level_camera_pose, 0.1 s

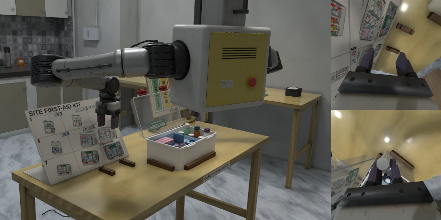R 164 419 1728, -27 96 9, 96 27 10, 24. L -233 410 1425, 0 100 0, 90 0 -45, 57. Base. Camera 588, 1 23 97, 100 -3 0
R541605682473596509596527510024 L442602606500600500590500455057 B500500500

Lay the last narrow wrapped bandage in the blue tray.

R540604675473596498596527497000 L442603606
